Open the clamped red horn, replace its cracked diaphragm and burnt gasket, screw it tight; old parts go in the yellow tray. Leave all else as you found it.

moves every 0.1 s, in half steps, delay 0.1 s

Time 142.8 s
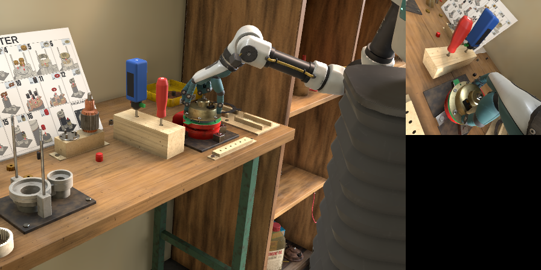C522 R510616591501600502402501519073t515506625i523594627m506593625r490543556l478541551e609584568

R501498498
hold
hold
hold
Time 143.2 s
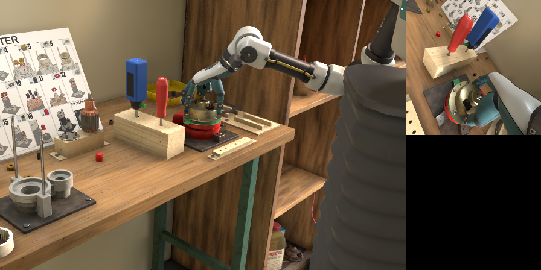C522 R510617591501600502402501519073t515506625i523594627m506593625r490543556l478541551e609584568

hold
R500492497
R500490497
hold
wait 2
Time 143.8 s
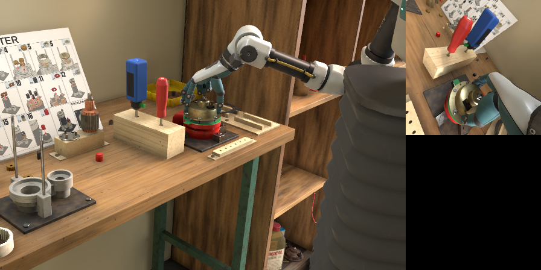C522 R510616591501600502402501519073t515506625i523594627m506593625r490543556l478541551e609584568

R501494498500498500500
hold
hold
R500496497
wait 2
R500496497
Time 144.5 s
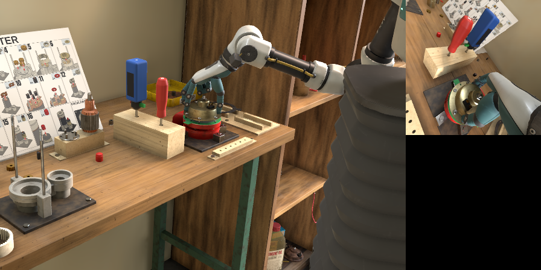C522 R510616591501600502402501518073t515506625i523594627m506593625r490543556l478541551e609583568

R500498497
hold
R501496498
hold
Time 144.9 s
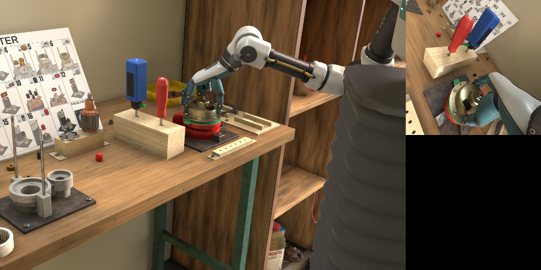C522 R510617591501600502402501518073t515506625i523594627m506593625r490543556l478541551e609584568

hold
hold
hold
R501506498
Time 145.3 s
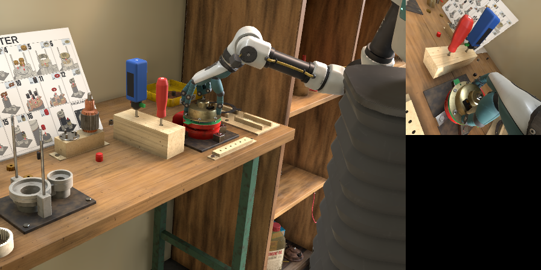C522 R510617591501600502402501518073t515506625i523594627m506593625r490543556l478541551e609584568

R503514497
R501508496
R500496497
hold
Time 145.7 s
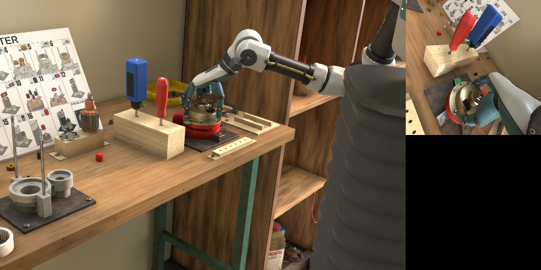C522 R510619591501600502402501518073t515506625i523594627m506593625r490543556l478541551e610584567

hold
R500498497t500517500i500495501m500489500
Rt500501500i500500501m500500501
Rt500498500i500502500m500502500
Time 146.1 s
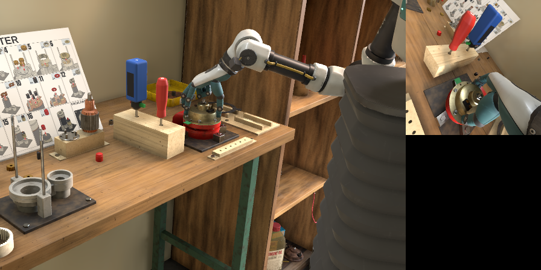C522 R510619591501600502402501518074t515505625i523594627m506593625r490543556l478541551e610584567

Rt500496500i500504499m500504500
Rt500490500i500505499m500508500r500499502l500499501
Rt500488499i500507498m500507500r500496504l501498505
Rt500492499i500506498m500504500r500499505l500499504
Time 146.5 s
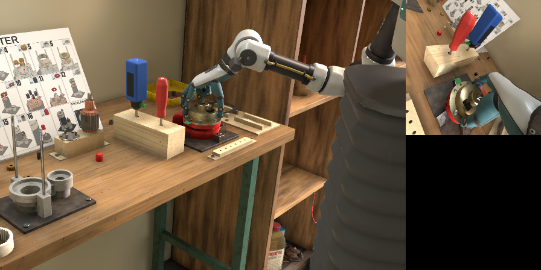C522 R510619591501600502402501518088t515497625i523600626m506600626r490543557l478541551e610584567

Ri500503499r500499503l501498504
Ri500498500r500501504l500499504
Rl501499504
Rr500501503l500501503
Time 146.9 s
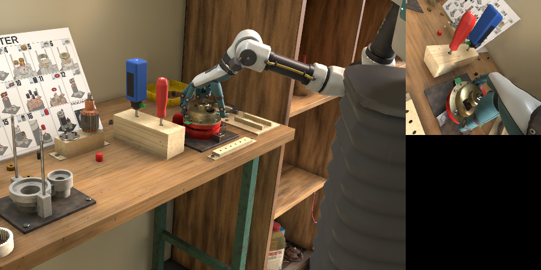C522 R510619591501600502402501518095t515492624i523602625m506602625r490541562l478539557e610584567

Rr500500502l501500502
R500486500i500501500l500500501
R501468498r500499501
R500446497r500499501
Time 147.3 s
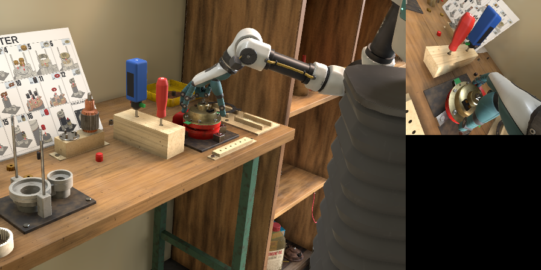C522 R510617591501600502402501518095t515492624i523601625m506602625r490541565l479539559e609584567

R500426497499502502500
R501418496490506502500r500499501
R502424491479512506500
R502432491474516509500
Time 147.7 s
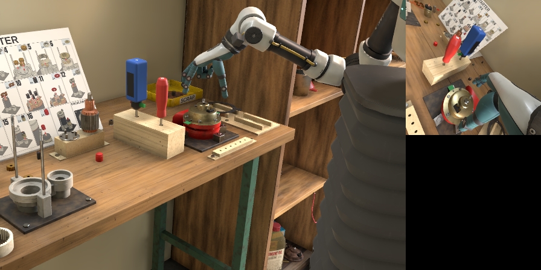C522 R510602590499600497402500522095t515492624i523602625m506602625r490540566l478539560e608581573

R502440491472516508500
R502452491475514507500
R501466493482510506500
R500478494489506504500
